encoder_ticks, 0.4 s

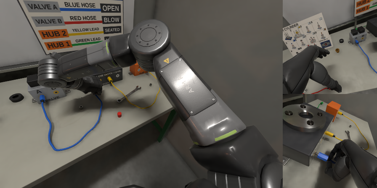R joints 120 4 -122 77 -93 94 -18, 605 -94 29, 31 0 -95, 1 -100 0, 0, tips 17 35 107, 19 55 108, 6 44 74, -10 41 66, -22 39 59. L joints 127 80 -74 123 -84 88 -119, 413 302 240, 5 -31 -95, -99 -17 0, 96, tips 15 12 123, 21 -106 124, 4 -106 125, -13 -107 122, -28 -104 102. Torso joints 169. Base. Head -33 36. Camera 159 -46 431, 56 -44 -70, -54 -84 10
3417,2096,662,2919,994,3123,1839,0,17,35,107,19,55,108,6,44,74,-10,41,66,-22,39,59,3492,2964,1208,3446,1089,3050,691,96,15,12,123,21,-106,124,4,-106,125,-13,-107,122,-28,-104,102,169,0,0,2048,1672,2457

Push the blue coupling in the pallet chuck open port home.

3401,2079,659,2849,988,3116,1793,0,19,48,99,22,41,99,6,44,71,-10,41,63,-21,39,56,3490,2962,1206,3443,1087,3048,690,96,15,12,123,21,-106,124,4,-106,125,-13,-107,122,-28,-104,102,169,0,0,2048,1674,2457
